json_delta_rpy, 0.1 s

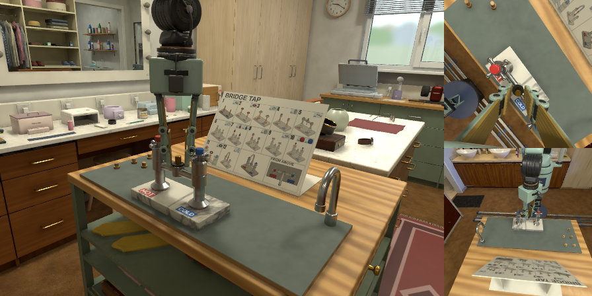R 806 -161 1009, 0 0 -100, 70 -71 0, 33. Camera 323 -681 1257, 75 59 -30, 63 -78 4

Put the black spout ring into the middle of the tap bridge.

{"arm": {"grip": 0.26}}
